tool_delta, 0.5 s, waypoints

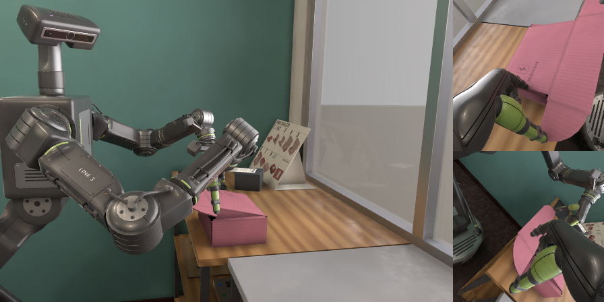R -45 291 936, -7 99 12, -48 -14 87, 68, tips 15 -9 124, 15 103 124, 6 44 74, -10 41 66, -21 39 59. L -60 322 1247, -29 95 -14, -84 -19 51, 63, tips 15 9 124, 15 -93 127, 6 -43 74, -10 -40 66, -21 -39 60. Base. Camera 444, 0 17 98, 100 -2 0

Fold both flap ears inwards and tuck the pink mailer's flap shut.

R491544527483499502499t500500500i500500501m500500500r500500500l500500499 L499498514527500495502t500499500i500497499m500501498r500500499l500500500 B500501500
